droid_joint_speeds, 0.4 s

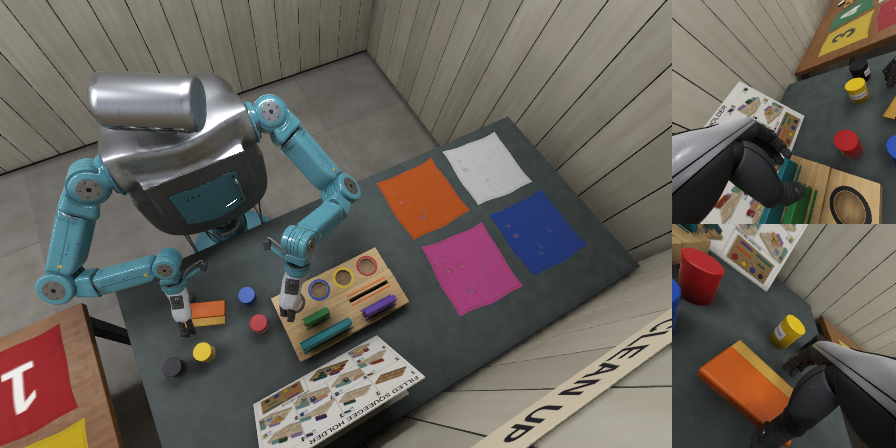R joints 38 46 -67 135 9 -102 92, 380 -201 828, -1 0 -100, 92 -38 -1, 91, tips 15 -6 124, 21 100 125, 4 100 125. L joints 63 25 -45 107 48 -89 21, 526 76 994, 1 2 -100, -81 59 0, 38, tips 15 -21 124, 22 -73 126, 4 -73 126. Torso joints 294. Base. Camera 761 25 2016, -34 24 -91, 48 88 6

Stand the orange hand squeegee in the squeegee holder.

[-0.03, -0.01, -0.02, -0.04, -0.04, 0.05, 0.01, 0.05, 0.000, 0.000, 0.000, 0.000, 0.000, 0.000, 0.000, 0.000, 0.000, 0.13, -0.06, 0.06, -0.01, 0.44, -0.03, -0.45, 0.57, 0.000, 0.003, 0.000, 0.000, -0.003, 0.000, 0.000, -0.002, 0.000, 0.000, 0.000, 0.000, 0.000]
